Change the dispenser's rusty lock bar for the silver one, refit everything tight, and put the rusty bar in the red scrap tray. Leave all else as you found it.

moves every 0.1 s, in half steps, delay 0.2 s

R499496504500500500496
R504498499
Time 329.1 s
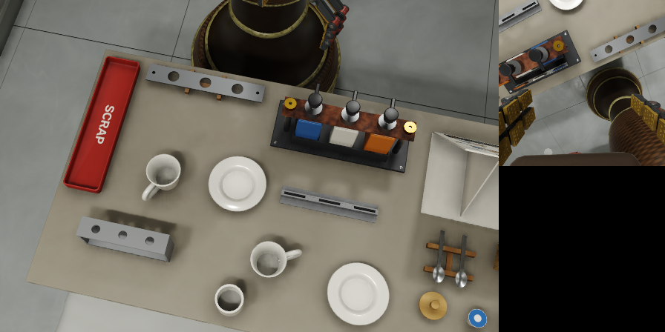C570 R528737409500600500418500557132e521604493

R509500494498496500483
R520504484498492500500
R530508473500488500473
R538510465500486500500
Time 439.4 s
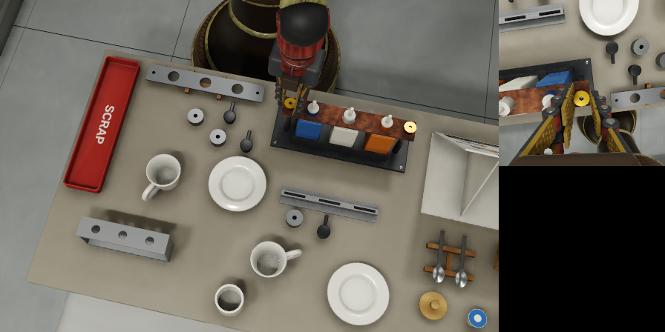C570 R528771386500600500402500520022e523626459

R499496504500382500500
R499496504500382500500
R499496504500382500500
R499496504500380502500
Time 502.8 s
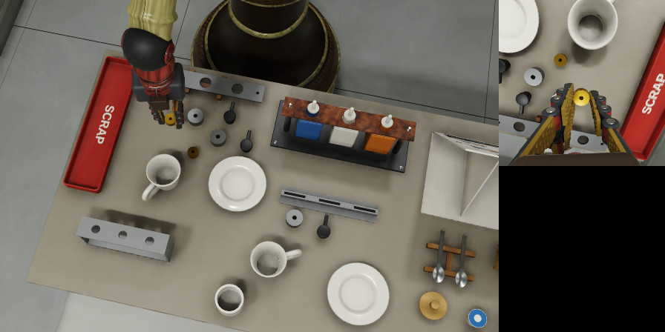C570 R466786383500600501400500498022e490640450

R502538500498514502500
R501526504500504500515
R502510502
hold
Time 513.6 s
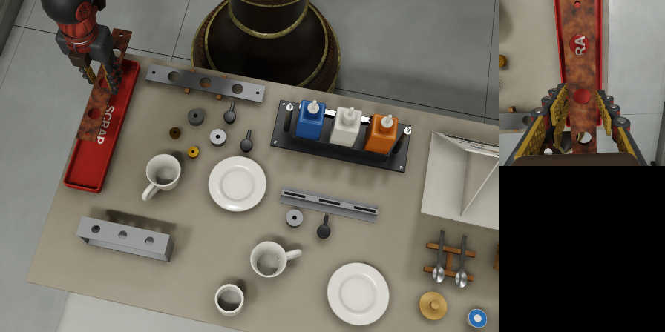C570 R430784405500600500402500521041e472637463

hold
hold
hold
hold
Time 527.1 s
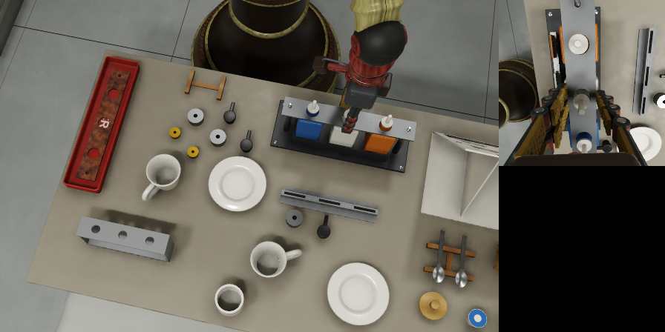C570 R558774379500600500478500402041e538632454

R499496504500500500511
hold
hold
hold
hold
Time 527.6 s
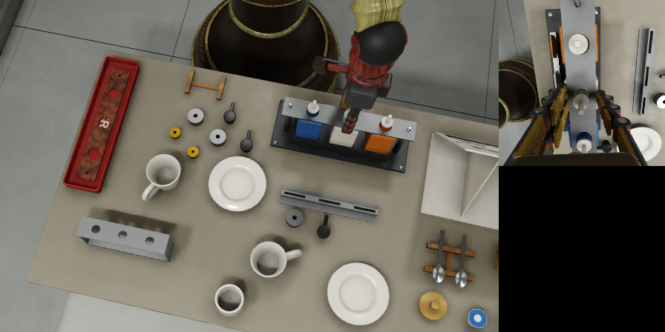C570 R558774379500600500479500402044e538632454

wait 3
R499492504
R499484504
R499462504498504500500
R499444504498510500500
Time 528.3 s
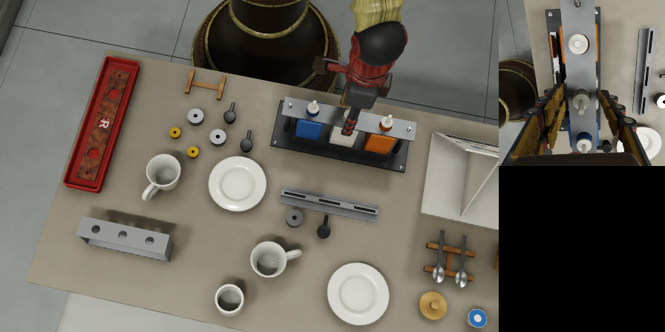C570 R558774379500600500479500402052e538632454

R495430503500518500500
R487432504500524500497
R469446502500526500500
R446468503502526500500
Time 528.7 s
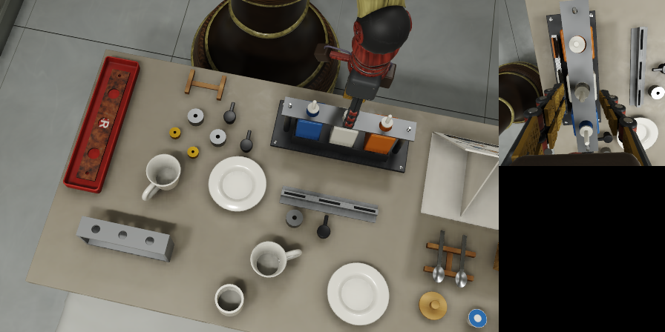C570 R558764380500600500472500404052e537627459

R422486505502530500500
R401494506500534500500
R386496508500538500496
R378494508500540502496
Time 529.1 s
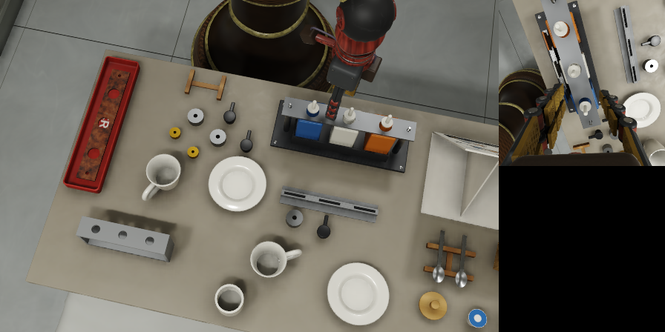C570 R547757380500600500453500412051e531623462

R374496509500542502500
R372496507500542502500
R372496507500542502500
R372496507500542502497
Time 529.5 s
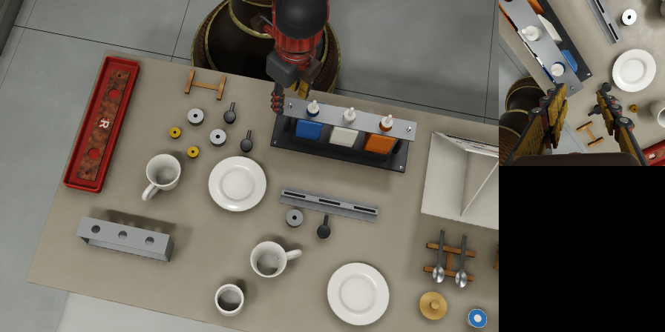C570 R523757381501600500430501428045e520621463

R372496507500542502500
R372496507500542502500
R378502508500542502500
R386510508500542502500
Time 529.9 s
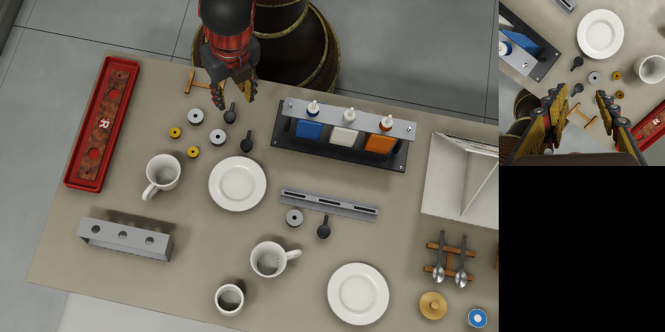C570 R496757382501600500412501452042e508622464

R405528505502542502500
R428548504500540502496
R456576503500540502500
R477594503499540504495
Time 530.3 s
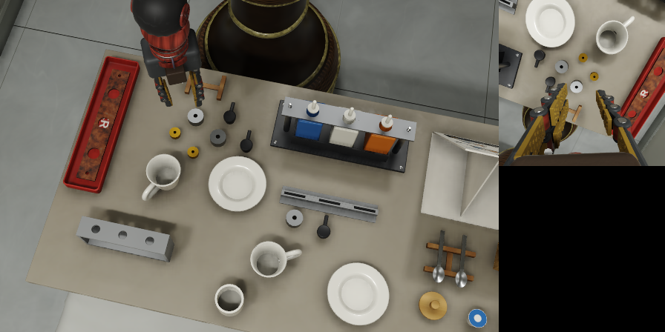C570 R473760383501600500402501481042e497625462

R491598504500536502500
R500590502498530502500
R502572502498522502500
R503556505500516502500
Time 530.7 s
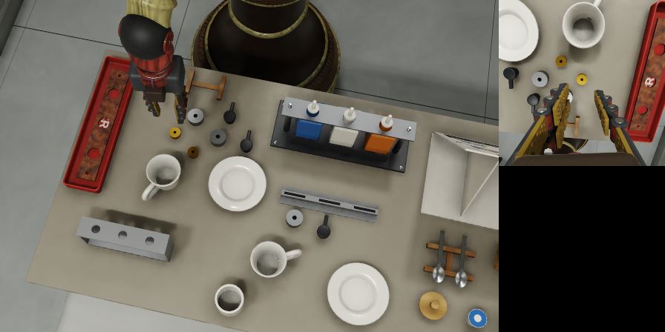C570 R466778383500600501400500509037e492635454

R502536502
R502522500498502500500
R500510502
R499502504
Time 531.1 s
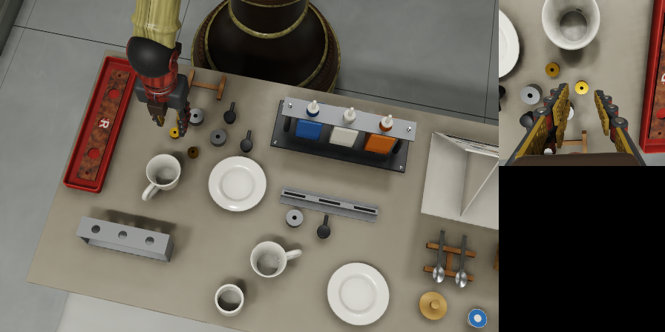C570 R466791383500600500402500522037e490643448

hold
hold
R502506502
R500516502
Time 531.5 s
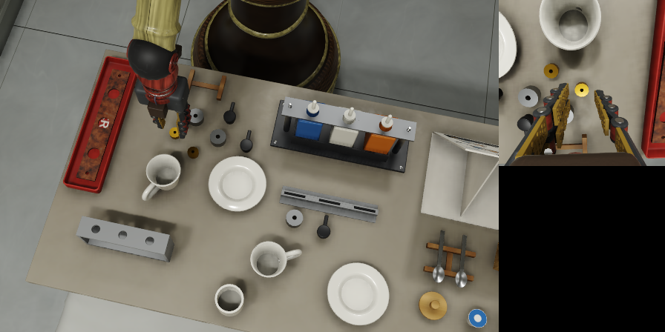C570 R466792383500600500402500521037e490643448

R499530504
R499536504
R501534504
R500522502
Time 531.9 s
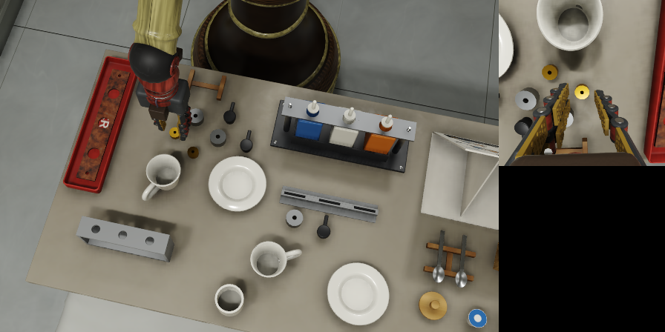C570 R466796383500600500402500521037e489646447

R500508502
hold
hold
R500496502500500500479
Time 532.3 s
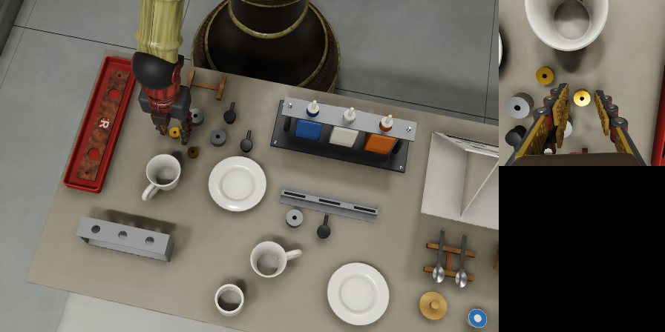C570 R466802383500600500402500521037e488650445

hold
hold
hold
hold
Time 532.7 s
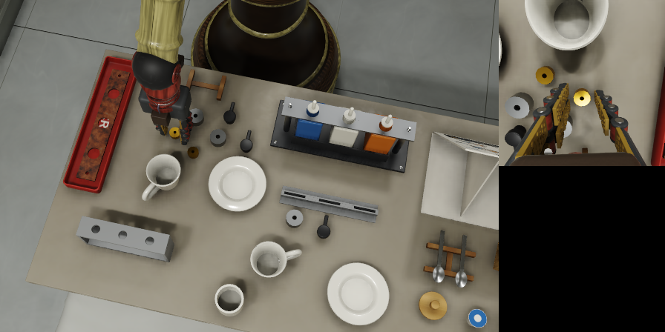C570 R466802383500600500402500521037e488650444

hold
hold
hold
hold
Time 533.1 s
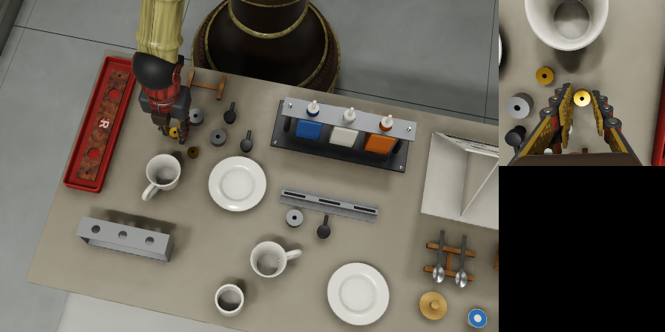C570 R466802383500600500402500521023e488650444

hold
hold
hold
R500488502
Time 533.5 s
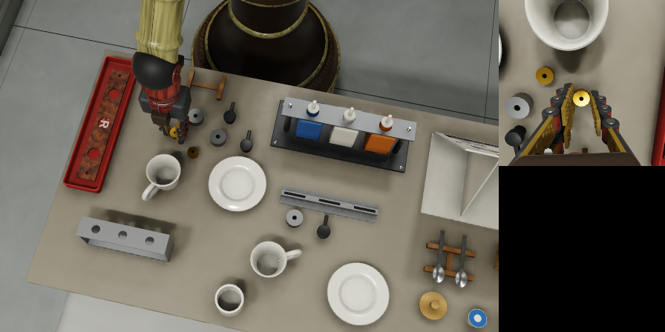C570 R466802383500600500402500521022e488650444

R500476502500498500500
R500456502500488500500
R499440504500476500500
R500416502500458500500
R501400504500442500500
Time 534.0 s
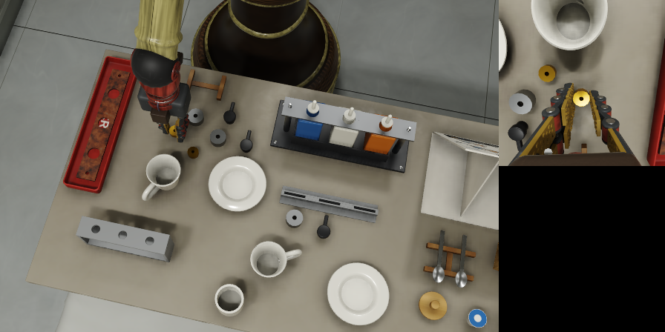C570 R466798383500600500402500518022e489647446

R504384501500428500500
R510378502502420500500
R527386499502414500500
R547406499502412500500
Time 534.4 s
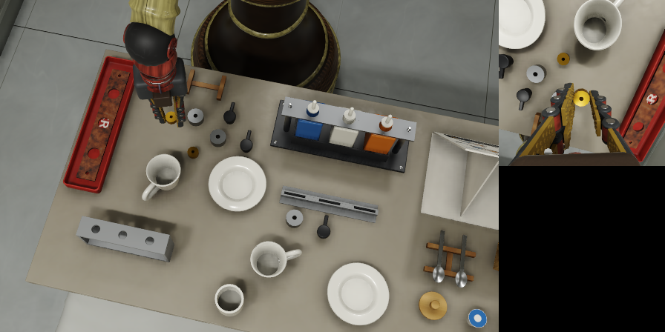C570 R467776383500600499404499473022e493631457

R574432497502412500500
R597452493502412498500
R616474493500414498500
R624488490500418498500
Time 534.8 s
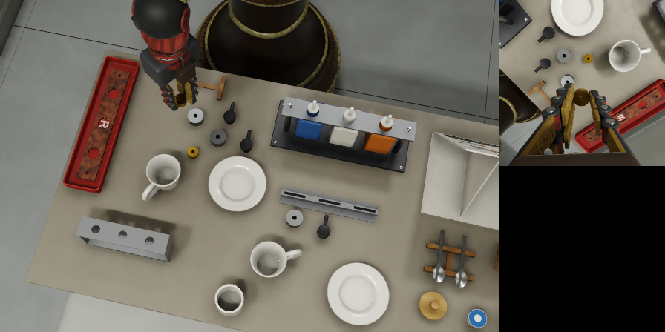C570 R476759382499600499432499427022e500624462

R626496493500420498500
R626498493500420498500
R626496493498420498500
R626496493498420498500
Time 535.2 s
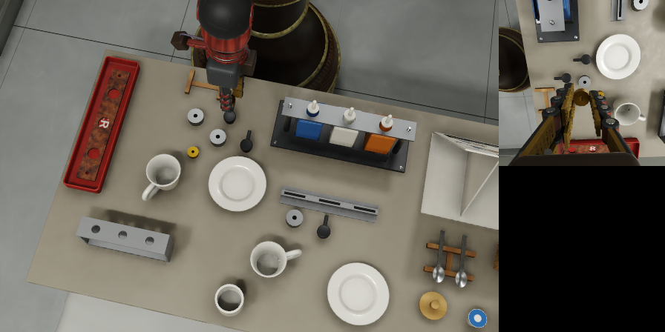C570 R501757380499600500486500401022e511622463

R628496491500422498500
R628496491500422498500
R626496491500420498500
R626496493498420498500
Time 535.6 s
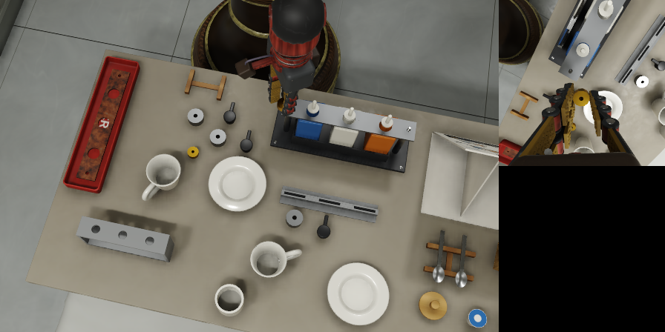C570 R527757378499600500542500409022e523623462

R626496491498422498500
R626496493500422498500
R622496492500424498500
R616498493500426498500
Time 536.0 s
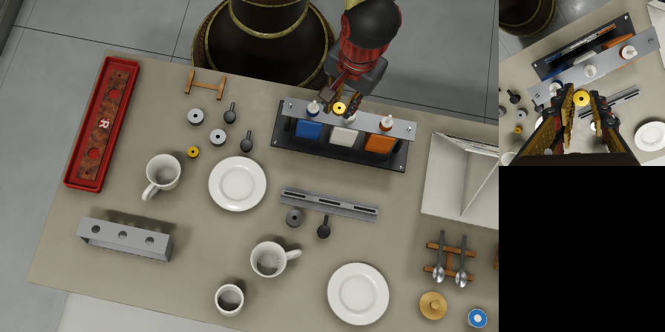C570 R554757376499600500584501446022e535625460

R601496494498436498500
R585496495498448498500
R560498498498462498500
R541500500500474498500
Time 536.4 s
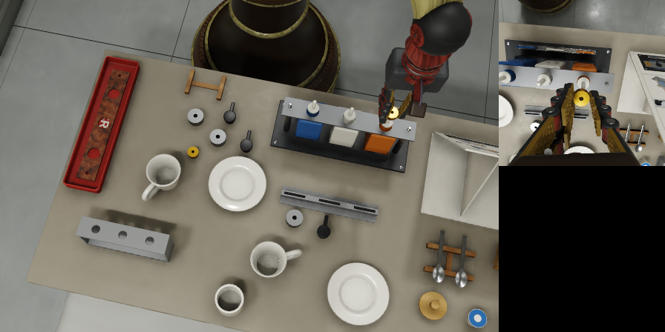C570 R578757374499600500600501496022e546630457

R520506500500486498500
R508510502
R500508502
R500500502498500500500
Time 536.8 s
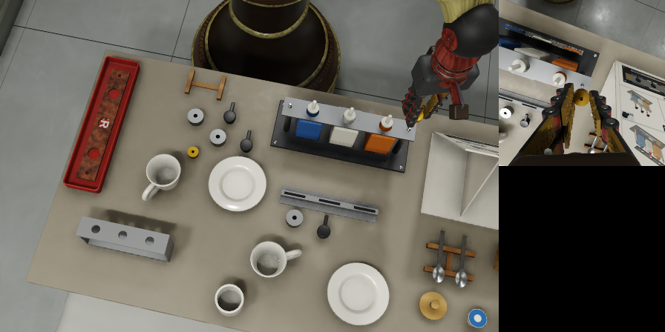C570 R588758373500600500599500517022e551633455

hold
hold
R499496504
R499500504
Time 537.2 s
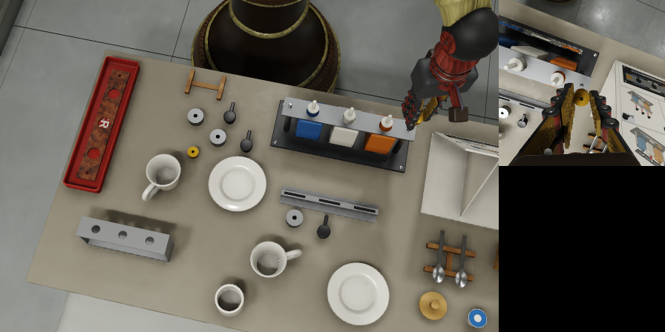C570 R588759373500600500599500517022e551633455

R499504504
R499508504
R500508502
R500508502
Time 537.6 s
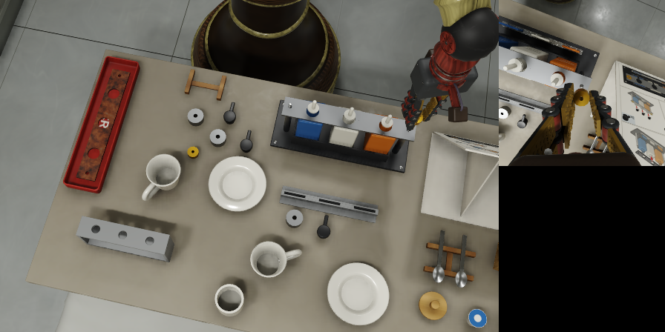C570 R588760373500600500599500517022e551634455

R500506502
R499508504
R499508504
R499508504
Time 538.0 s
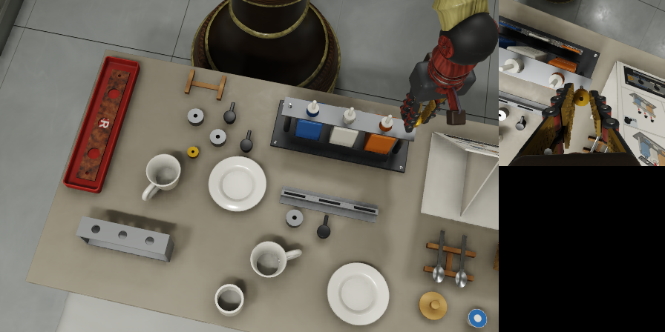C570 R588762373500600500599500517022e552635454

R499508504
R499508504
R499508504
R500506502
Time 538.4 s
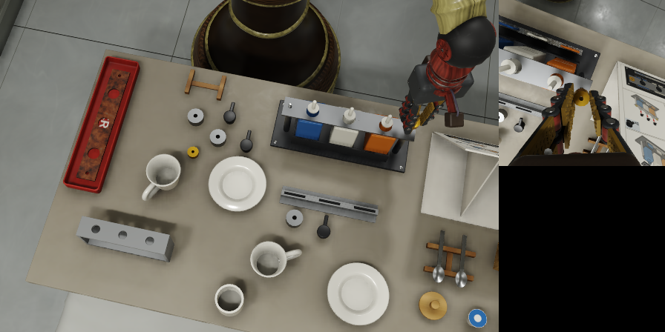C570 R588765373500600500599500517022e552636453

R500508502
R500508502
R499508504
R499506504
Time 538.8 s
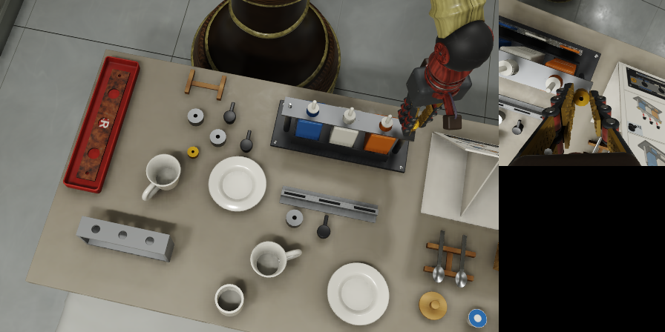C570 R588767373500600500599500517022e552637452

R499506504
R500506502
R500506502
hold
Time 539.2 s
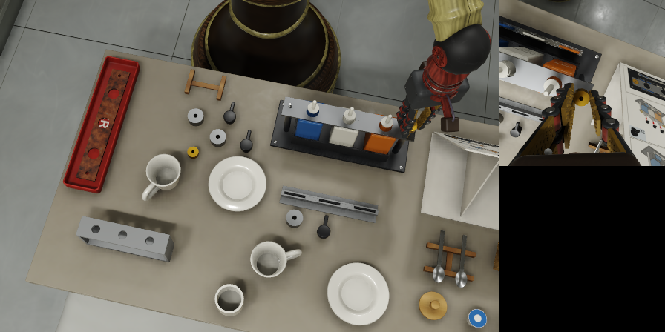C570 R588770373500600500599500517022e553638452

hold
R500500502500532500500
R500498502500566500500
R500498502500596500500
